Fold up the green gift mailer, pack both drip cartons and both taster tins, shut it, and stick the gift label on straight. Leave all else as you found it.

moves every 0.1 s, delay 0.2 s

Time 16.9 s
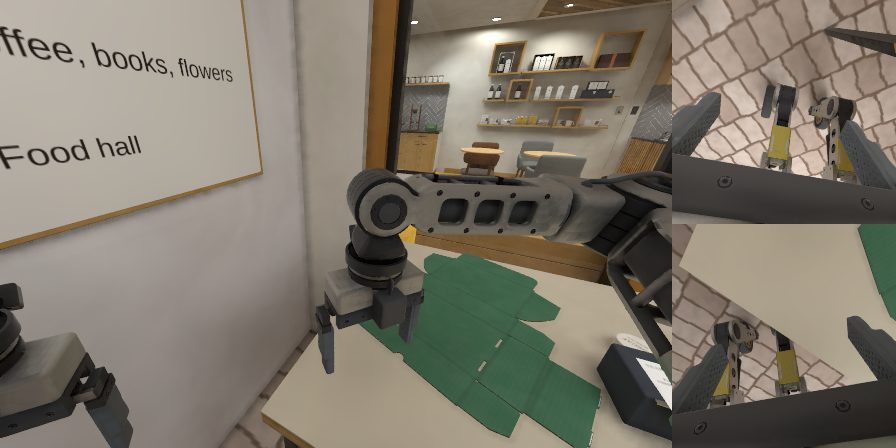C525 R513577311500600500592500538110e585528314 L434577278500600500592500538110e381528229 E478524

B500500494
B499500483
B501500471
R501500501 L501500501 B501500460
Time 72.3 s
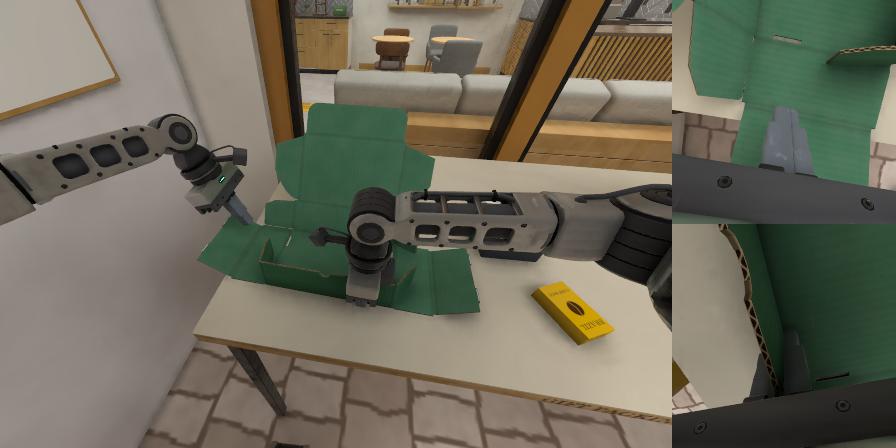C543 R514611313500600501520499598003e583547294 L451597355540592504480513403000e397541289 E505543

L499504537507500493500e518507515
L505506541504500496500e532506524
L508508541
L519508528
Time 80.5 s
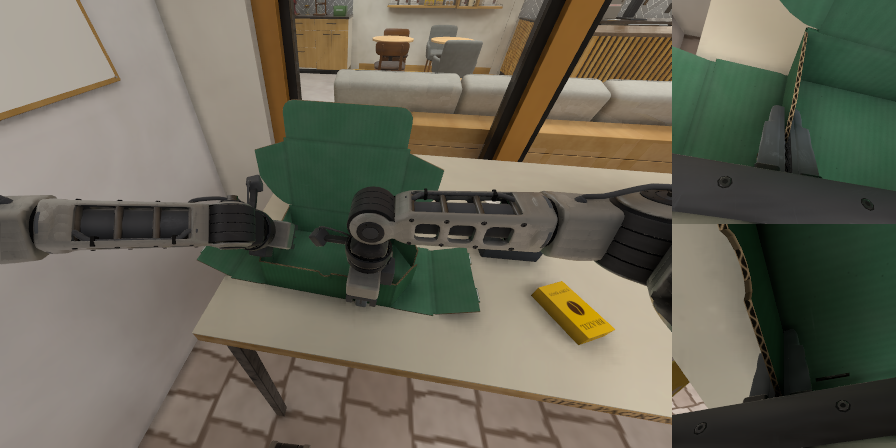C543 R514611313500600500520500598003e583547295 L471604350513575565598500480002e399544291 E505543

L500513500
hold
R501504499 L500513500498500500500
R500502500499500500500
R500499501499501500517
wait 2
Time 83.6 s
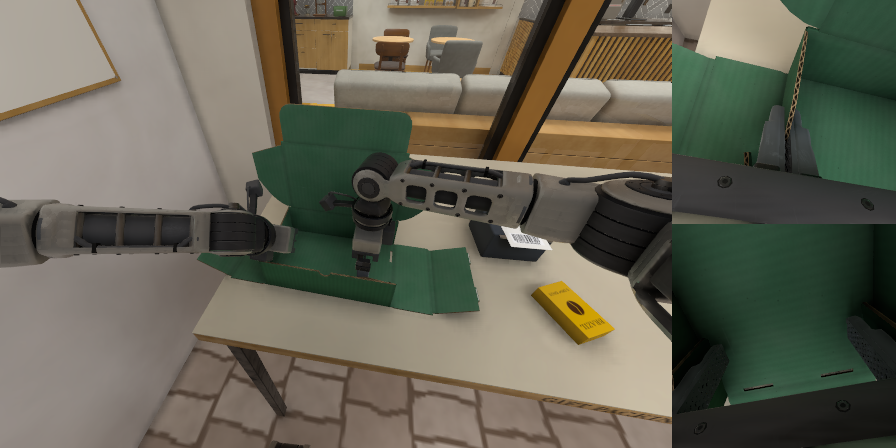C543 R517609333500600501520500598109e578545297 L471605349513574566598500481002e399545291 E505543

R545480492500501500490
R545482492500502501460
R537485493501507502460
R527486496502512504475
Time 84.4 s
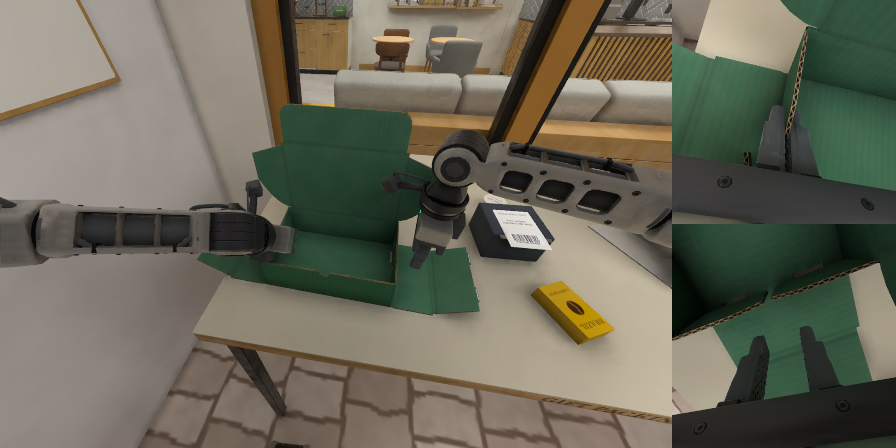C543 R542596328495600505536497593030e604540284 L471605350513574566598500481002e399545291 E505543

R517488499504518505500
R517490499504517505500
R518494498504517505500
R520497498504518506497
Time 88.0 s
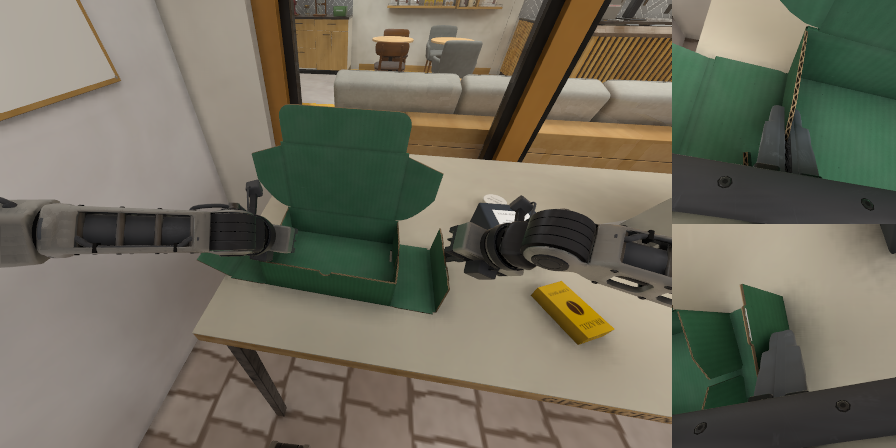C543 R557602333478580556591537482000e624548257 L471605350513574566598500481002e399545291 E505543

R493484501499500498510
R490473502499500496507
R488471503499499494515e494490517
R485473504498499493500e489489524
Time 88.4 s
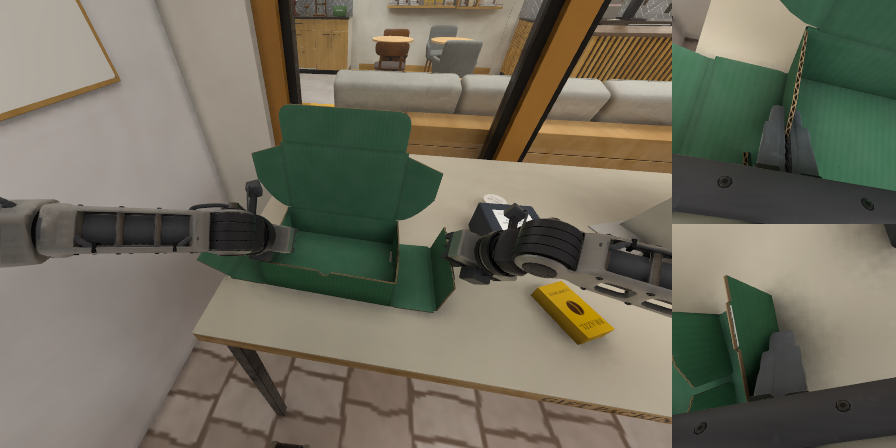C543 R556603333480581555591536481000e623549258 L471605350513574566598500481002e399544291 E505543

R482475505498500491527e486490528
R482480505498500490500
R474482504498498491523 L503512498
R472488504498498490500 L504509498
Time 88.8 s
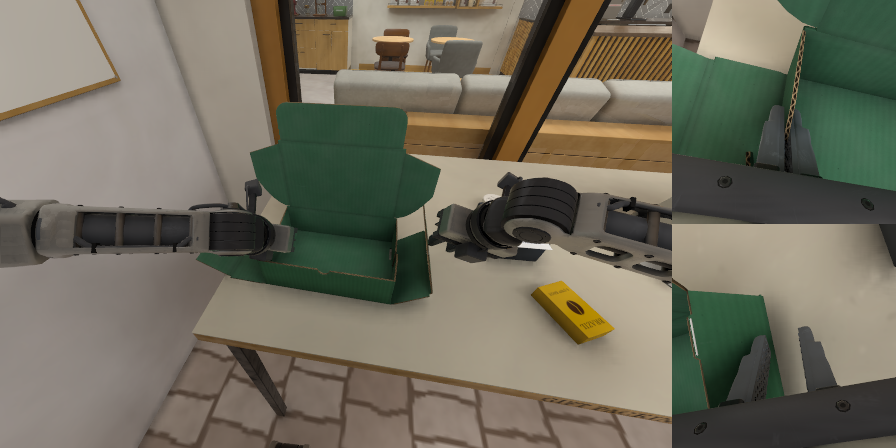C543 R552592334490584553595524479032e619545267 L470605350513573567598499482003e398544290 E505543

R468493505498497491519 L510506496
R466498506498497492500 L512503495
R467501506499497494509 L515501493
R469506506500498498500
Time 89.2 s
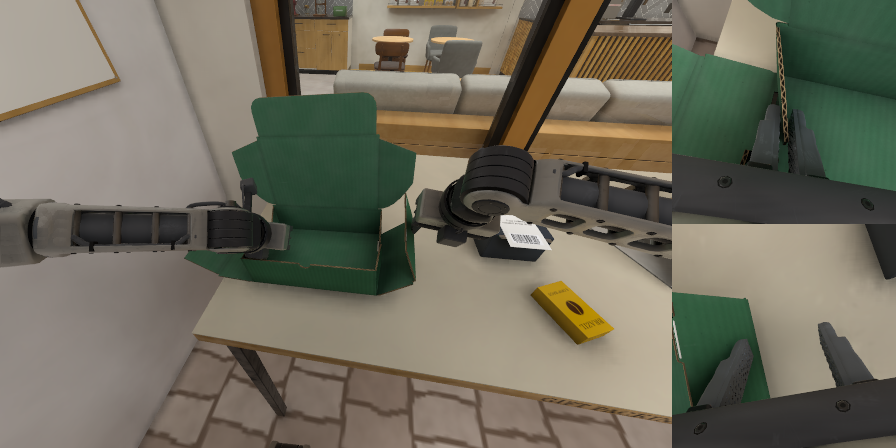C543 R546586335506586550597506478065e609542279 L467605351508574567599502486013e398544290 E505543

R475511506500499500494 L511502496
R482517504
R483521504500500500487
R486524503
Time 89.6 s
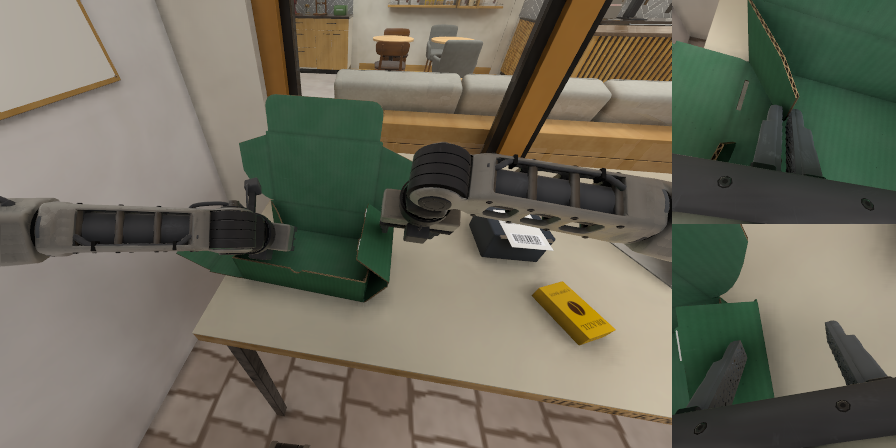C543 R535588337510587549598500480069e598543288 L470604349511574566599501483006e399544290 E505543

R492529502499500500492e491510503
R499536501
R506542499495500497490
R510546498
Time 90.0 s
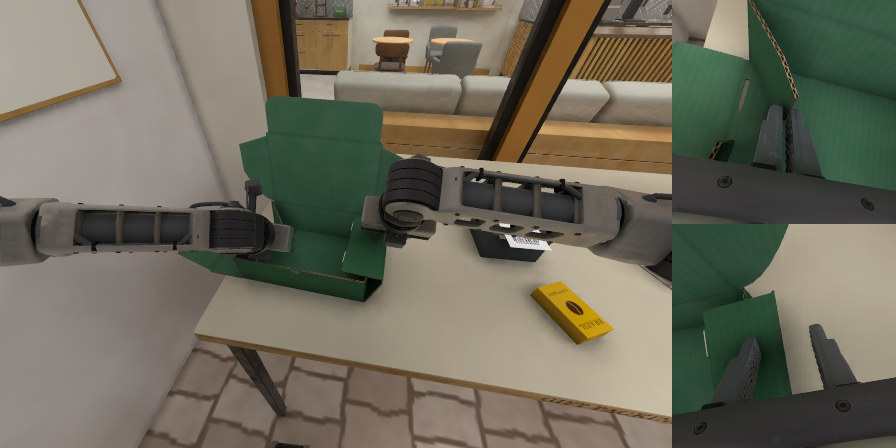C543 R528591339507585553598504480046e593545291 L470605350511574566598501482006e399544291 E505543

R500503503499500500509 L500503503499500500500
hold
hold
hold
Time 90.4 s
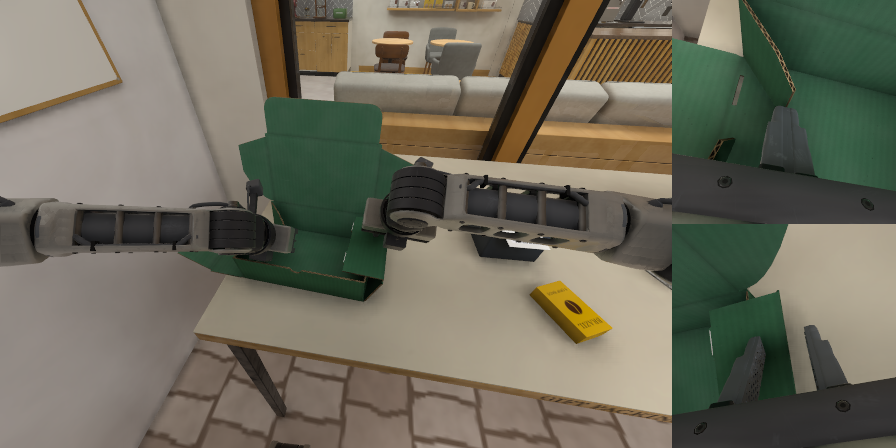C543 R528591339504584555598508481045e595546290 L471605349512575565598501480000e399544291 E505543

hold
hold
L498491492
L496479484500500500510
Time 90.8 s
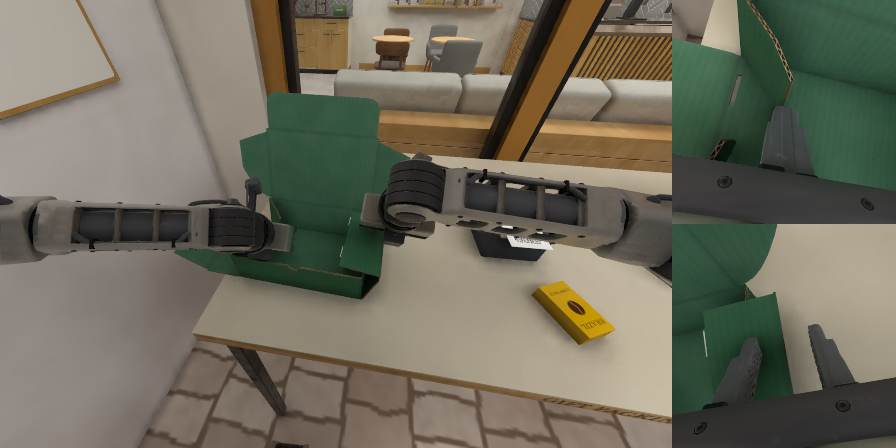C543 R527590340504583555598507481045e594546290 L470605349512575565598501481000e399544290 E505543

L495469482501500500509
L493466485500500500522
L489464492498501500500e485478488
L486468499495504500517
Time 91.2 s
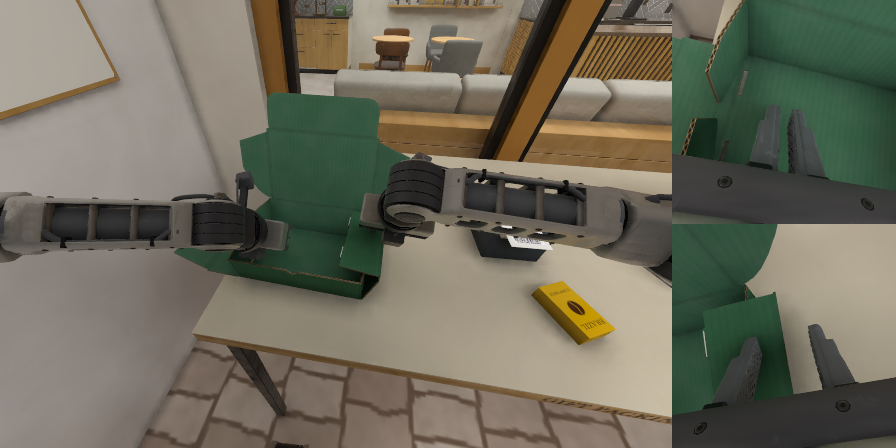C543 R527590340505583555598507481045e594546290 L469597344512575565598501481008e395541288 E505543

L482480508491508500500
L478494514488511501508
L476500518487512500500
L477500518487513500508
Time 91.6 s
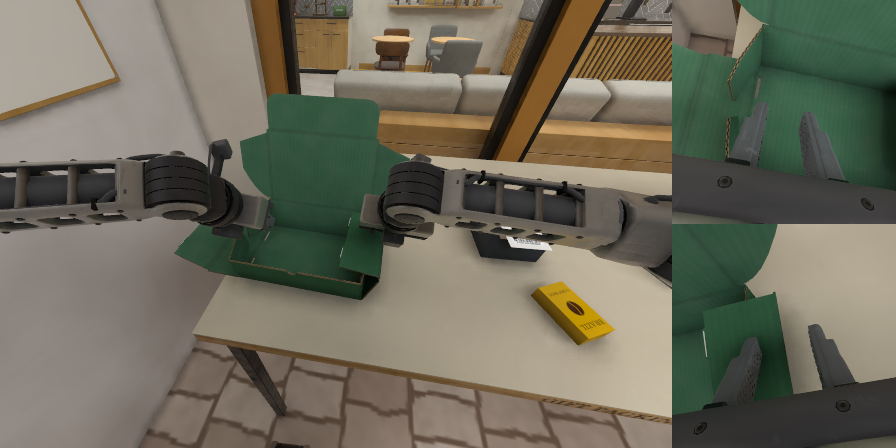C543 R527590340505583555598507481045e593546290 L463584342515579559597500475030e389533282 E505543

L477500518486513500500
L478501516487512500500
L487501510492508500500
hold
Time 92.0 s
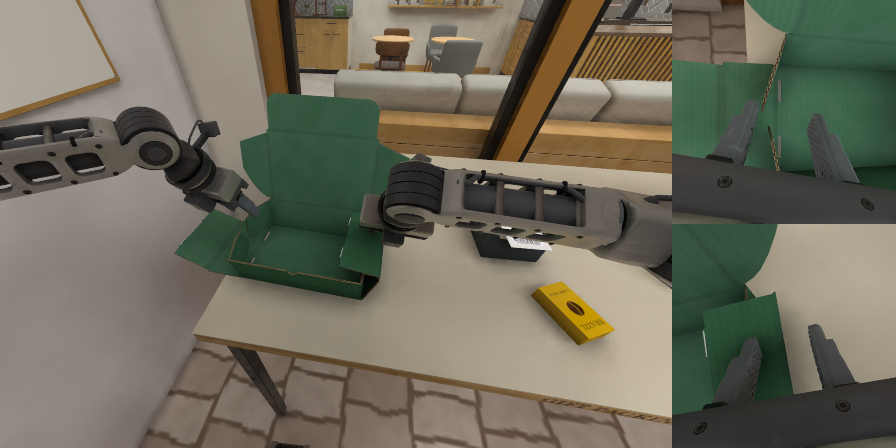C543 R527590340505583555598507481045e593546290 L453584350524589539591493459046e387531280 E505543

hold
L499501500500500500500
hold
hold
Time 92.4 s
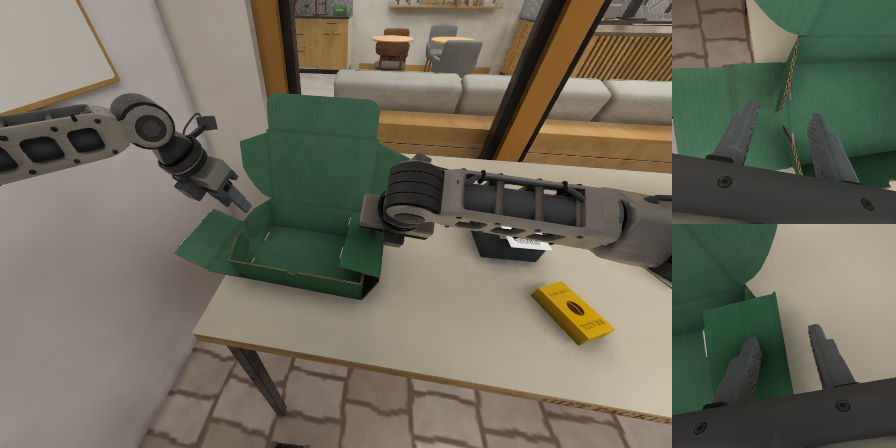C543 R527590340505583555598507481045e593546290 L450584352527591530588490453046e388531281 E505543

hold
hold
hold
L501501500
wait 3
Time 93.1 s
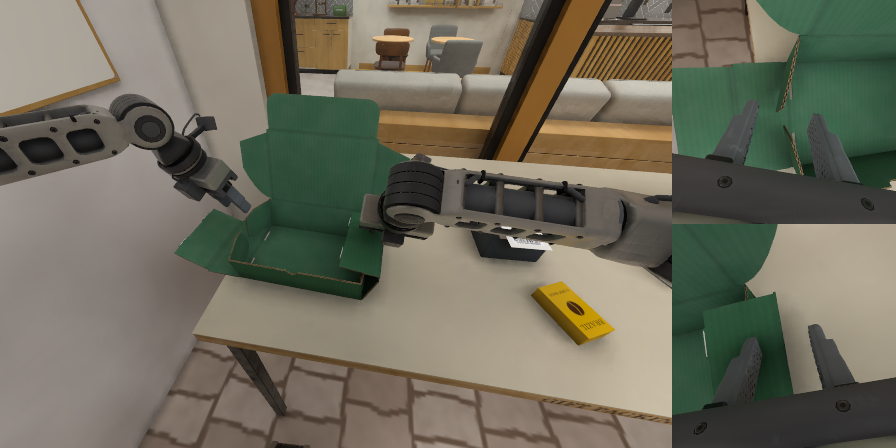C543 R527590340505583555598507481045e593546290 L449584352527591530588490453046e388531281 E505543

L503503499506495500504
L505506496512491499507
L506507494515489498500
L507506494515489498504
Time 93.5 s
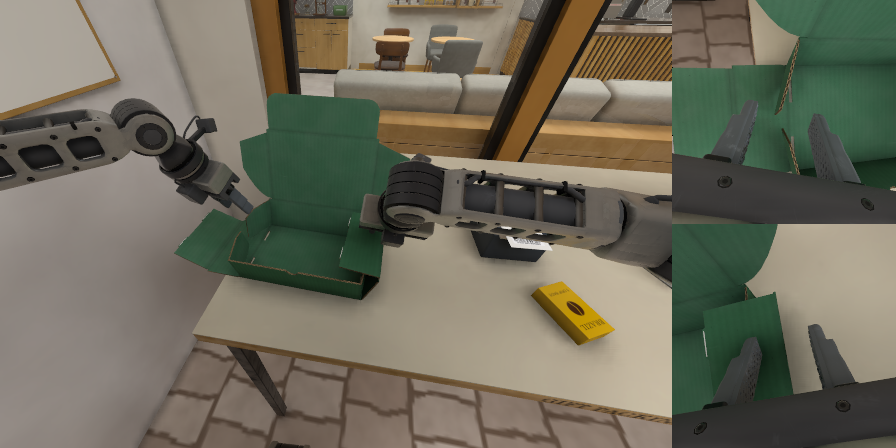C543 R527590340505583555598507481045e593546290 L450585352525589537590493457053e388531280 E505543

L507506494515489498500
L506506495515489498504
L506508496514490498500
L507511499514492498504e503512503
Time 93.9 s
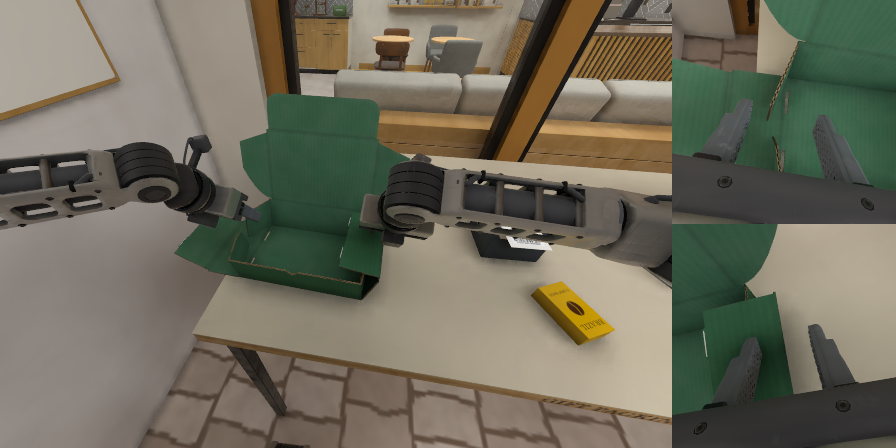C543 R527590340505583555598507481045e593546290 L453588349520578560596498471061e384534275 E505543

L507517503514495498500e504515504
L506522507512498497500e505517504
L504524507507500498500
L502522506503500500500
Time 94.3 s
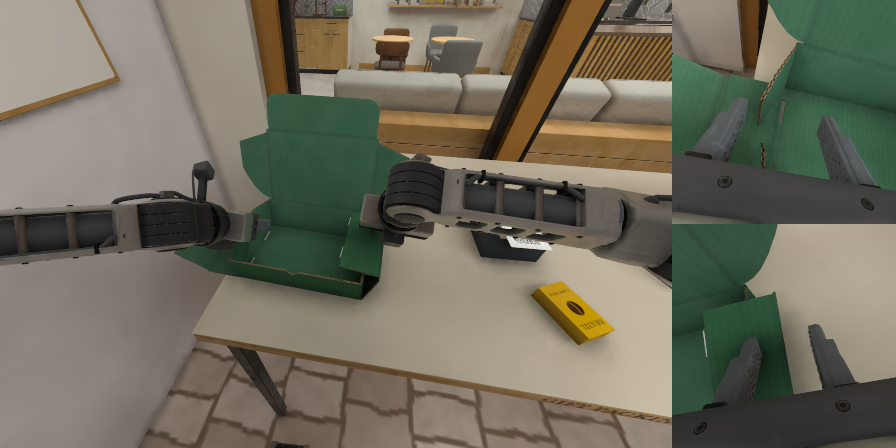C543 R527590340505583555598507481045e593546290 L456593349515564576598500480065e385539276 E505543

L501515505501500500500
L501508506
L501506506
L501506507
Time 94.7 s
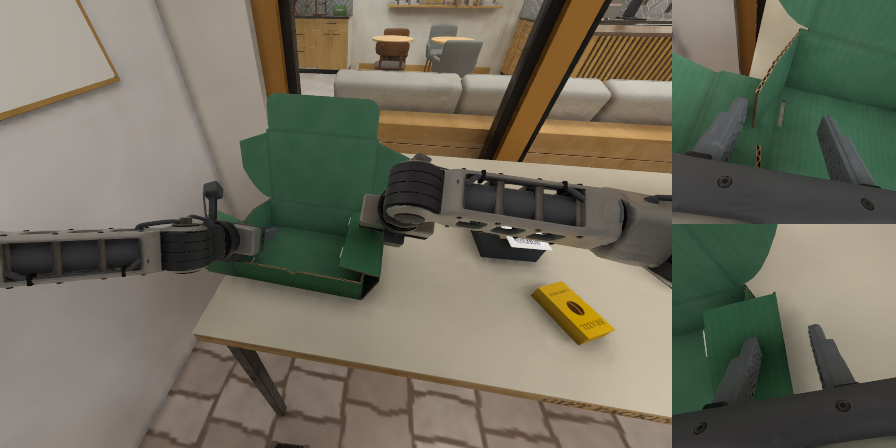C543 R527590340505583555598507481045e593546290 L457600352516560579598500480065e387545278 E505543

L501506507
L501506506
L500505504
hold
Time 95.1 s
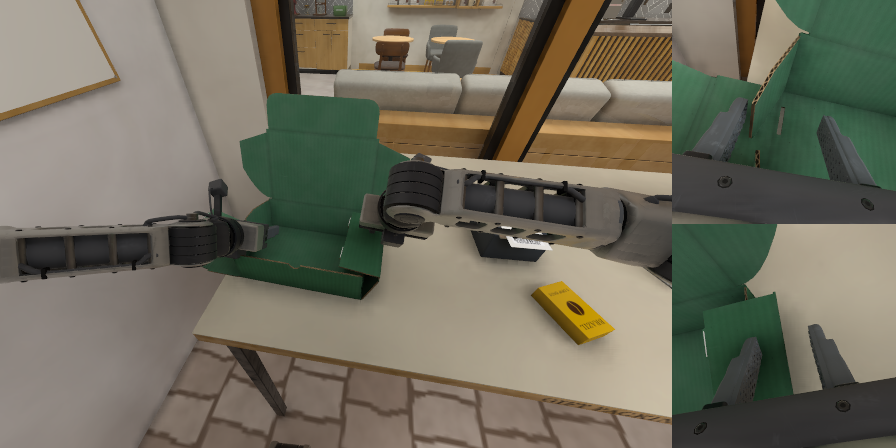C543 R527590340505583555598507481045e593546290 L458602355516560578598500480065e389545280 E505543

hold
L499504501501500500460
L499504501501500500460
L499504501501499500460
L499505501500499500473
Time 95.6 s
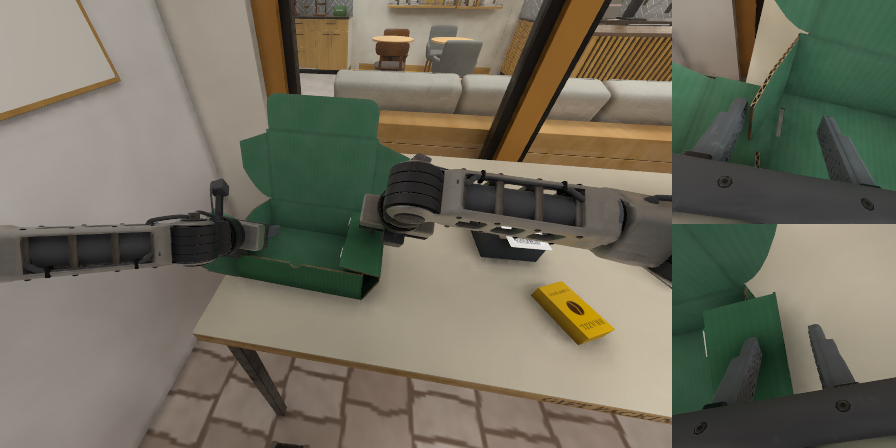C543 R527590340505583555598507481045e593546290 L458602355516560578598500480057e389545280 E505543

hold
hold
hold
hold
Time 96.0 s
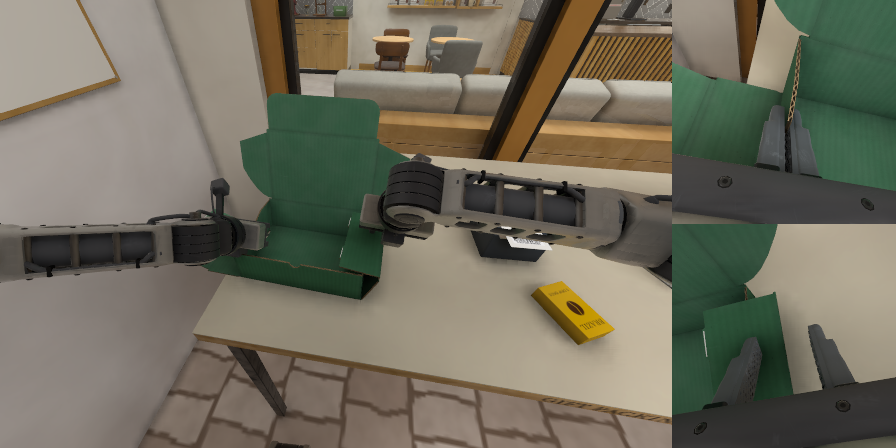C543 R527590340505583555598507481045e593546290 L458601355515560578598501481003e389545280 E505543

L499506499499501500500
L499509498496501500500
L499511497493500501500
L499514496490500502500
L499517495488500502500
L499518494488500502500
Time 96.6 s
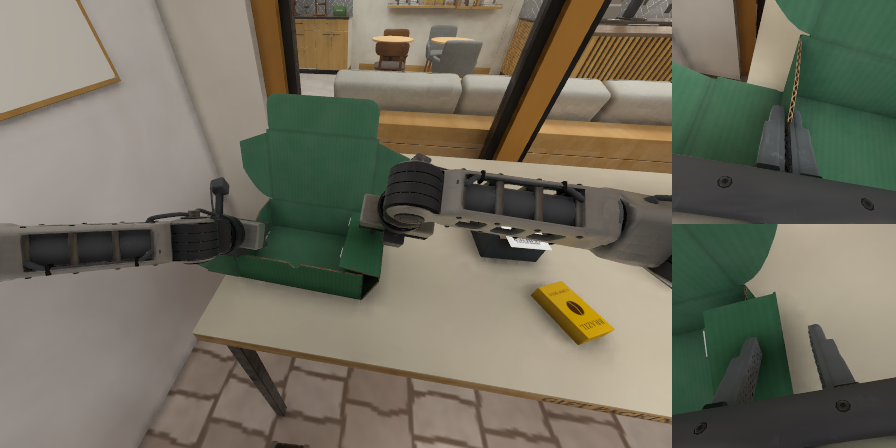C543 R527590340505583555598507481045e593546290 L458602355515562577598500481003e389545281 E505543

L499518494490500502500
L499517495493500501500
hold
hold
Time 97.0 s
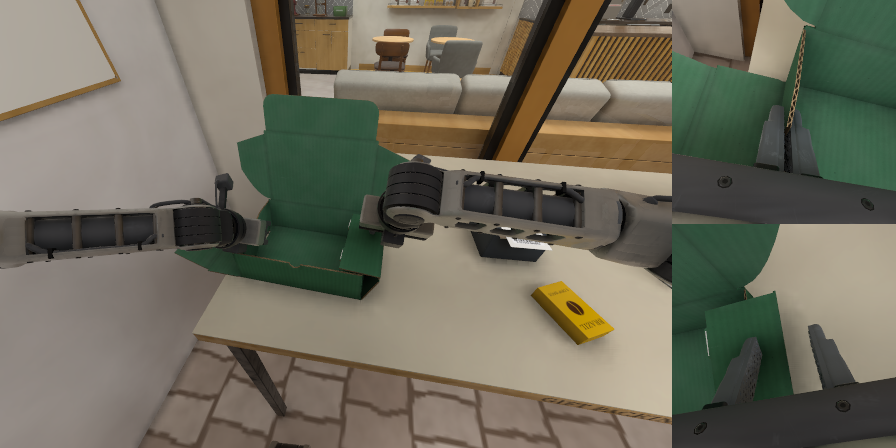C543 R527591340505583555598507481045e593546290 L457603354514571569598500481003e390543282 E505543

hold
R501505499497500507503 L499514496495500501500e503498504
R501507498496500515505 L499515495492500502500
R501508499498500518500 L499516495490500502500
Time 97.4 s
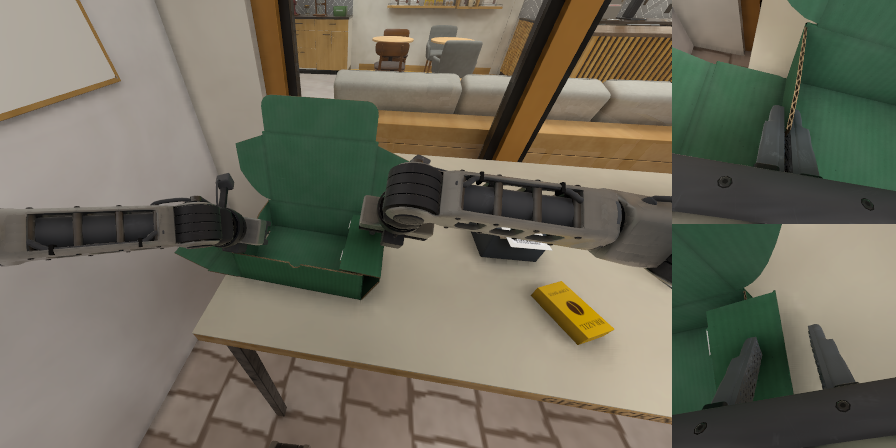C543 R527591340505583555598507481045e593546290 L457604354514572568598500480003e390543283 E505543

R499507499501500518500 L499515495490500502500
R496506500502500517500e519509482 L499515495490500502500
R493505502502500515500 L499514495491500502500
R489505503501500509500
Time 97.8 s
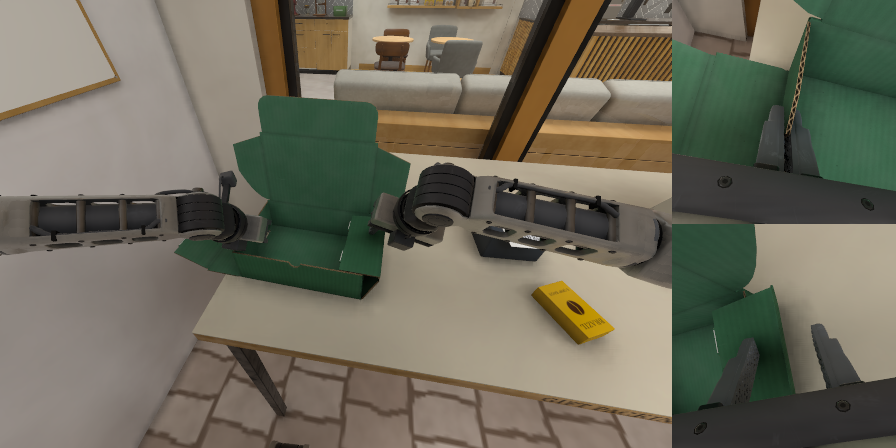C543 R527592339485583554593530480050e602550283 L457605353512578561598500481003e392540285 E505543

R486504504
R485502504
R486502504
R487502503
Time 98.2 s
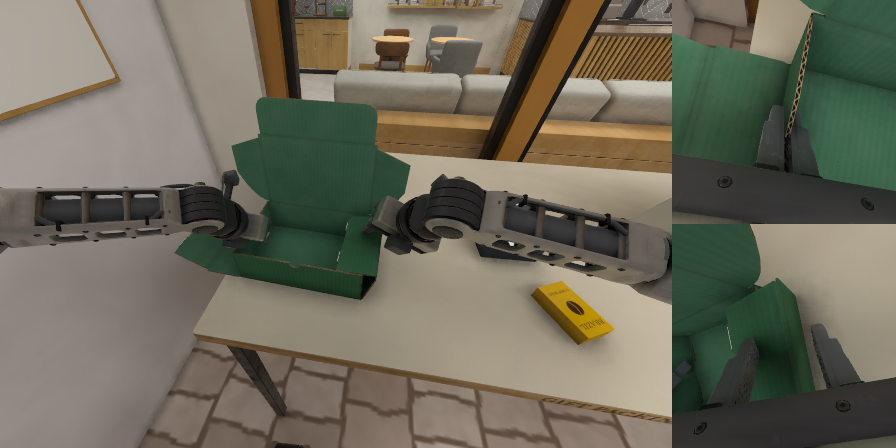C543 R522594340473579556588544481050e603553281 L457606353511582557598500480003e393539286 E505543

R488502503500500500500
R492501502
hold
R499501501
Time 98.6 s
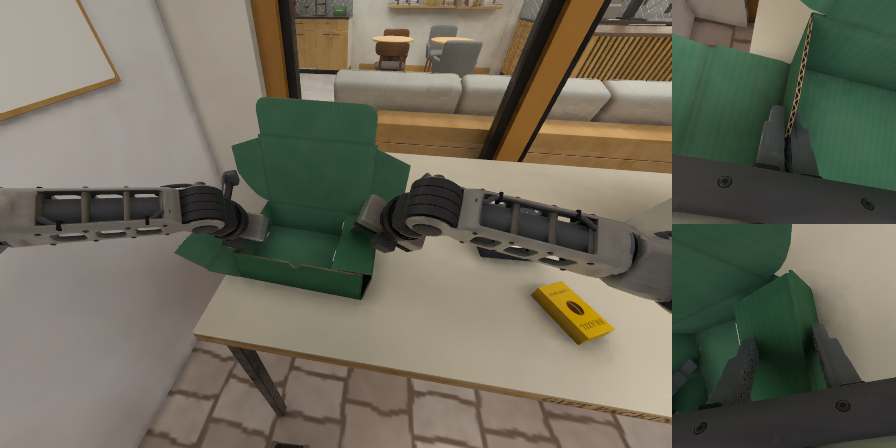C543 R517594341473579556588543481050e598555284 L457606353511582556598500480003e393539286 E505543

hold
R499502501500500499500
R497505503499499493500 L499510497
R495509504498499487500 L499509497
R496513504497500484500
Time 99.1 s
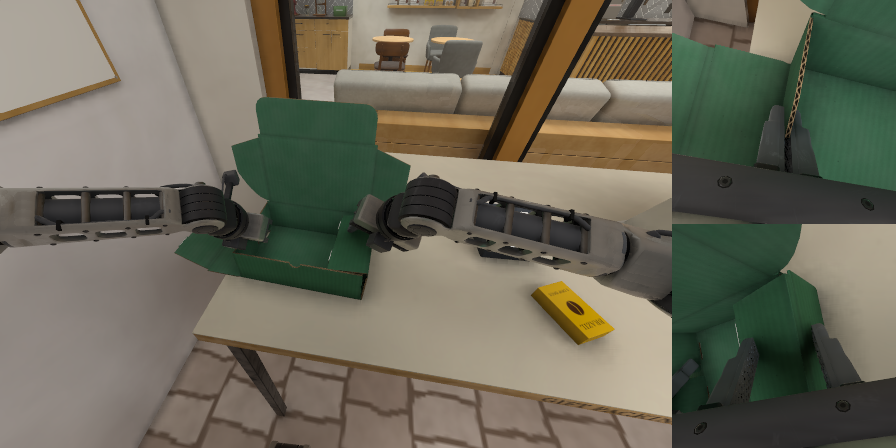C543 R516594341474579556589542481050e597555285 L457606353511582556598500480003e393539286 E505543

R498516502497500483494e473493516
R500518501496500482500
R500517501496500482490
R502516500496500486500
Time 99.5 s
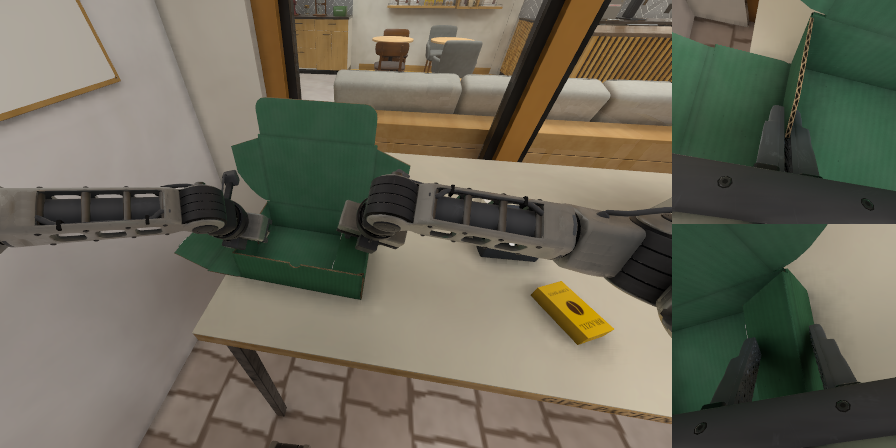C543 R515598342494585553596519481045e588552291 L457606353511582556598500480003e393539286 E505543

R502514500497499492490 L500508498
R505511499499499497490
R504511499499499500490
R507510499499500500490
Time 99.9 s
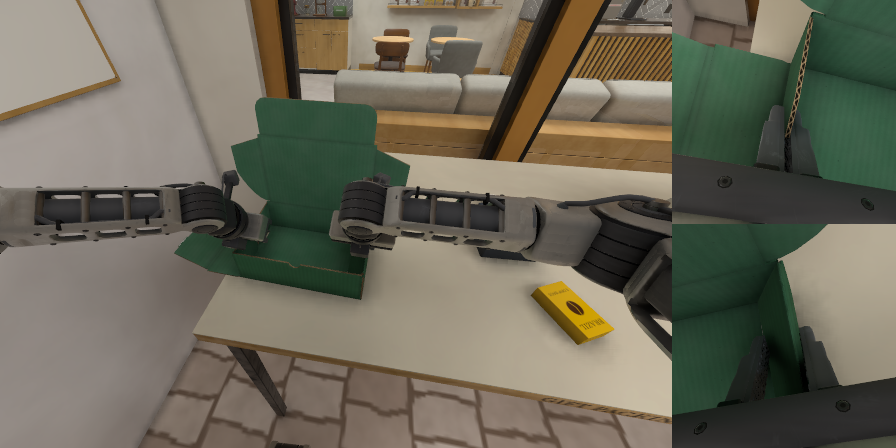C543 R516602342510586550598500480029e580551295 L457606353511582556598500481003e393539286 E505543

R506509499499500500490
R506508499498500500490
R504506499498500500491
R503506499499500500492
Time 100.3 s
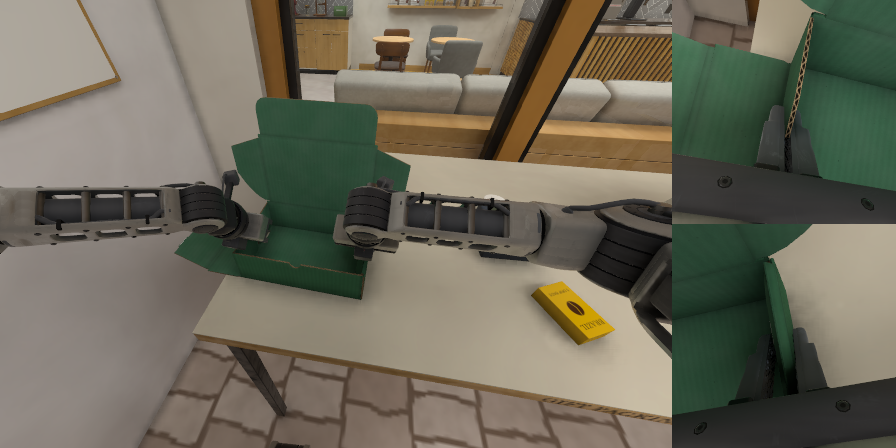C543 R518604342510586550598500480017e581551294 L457606353511582556598500480003e393539286 E505543

R503505500499500499493
hold
R502505500
hold
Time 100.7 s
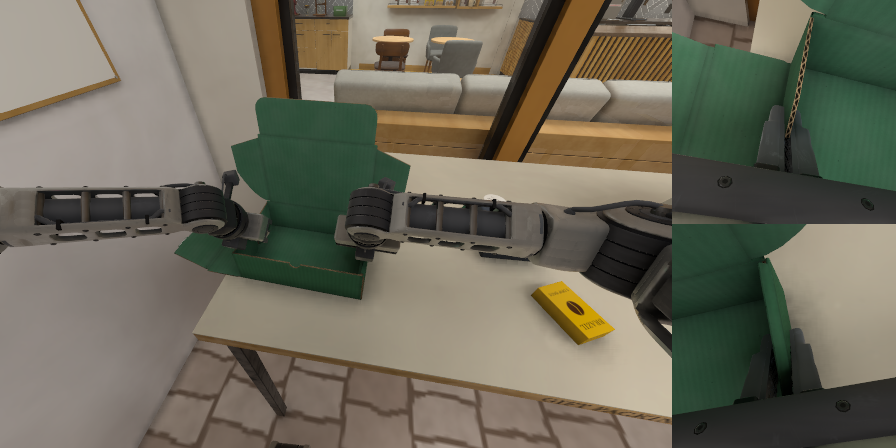C543 R518604342510586550598501480012e582552294 L457606353511582556598500480003e393539286 E505543

hold
L500508498
R501504500499500500490
hold
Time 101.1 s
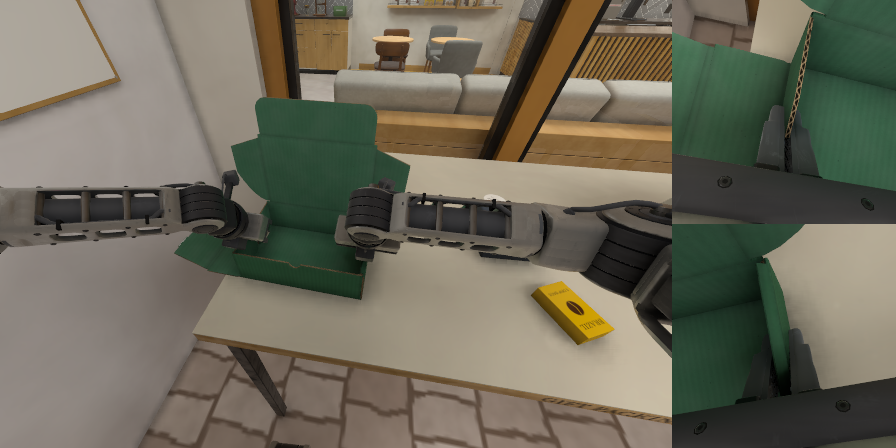C543 R519604342510586550598500480011e582552294 L457606353511582556598500481003e393539286 E505543

hold
hold
hold
hold
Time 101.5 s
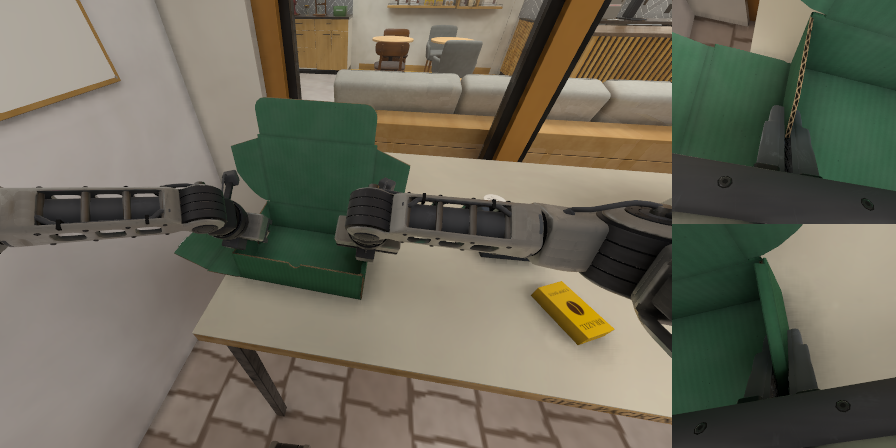C543 R519604342510586550598500480009e582552294 L457606353511582556598500481003e393539286 E505543

hold
hold
hold
R500509500
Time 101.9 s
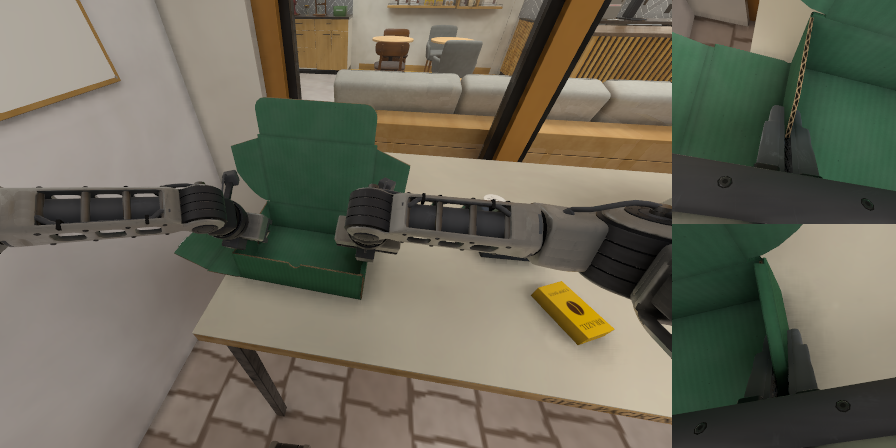C543 R519604342511586550598500480008e582552294 L457606353511582556598500481003e393539286 E505543

R500514500499499501508
R500519500
R501522500
R501517499
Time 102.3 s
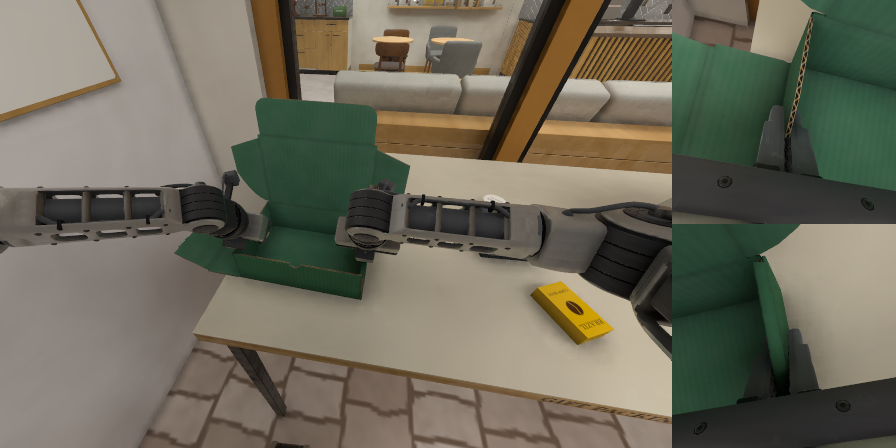C543 R519606342510586550598500480010e582552294 L457606353511582556598500481003e393539286 E505543

R500518500
R500518500
R501517500500500499500
R502517500500501497500
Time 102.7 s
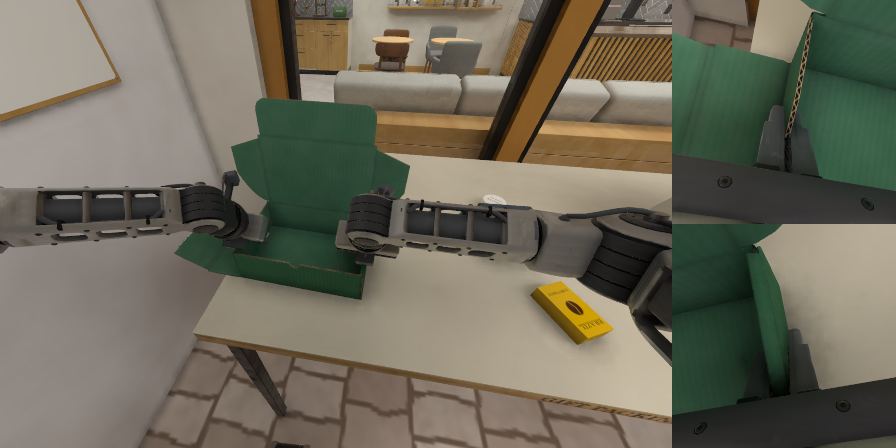C543 R519608342510587549598500480010e582554294 L457606353511582556598500481003e393539286 E505543

R503516500500503495510e492502502
R504516500500504494503
R504516500500504493505
R504516500500505491500
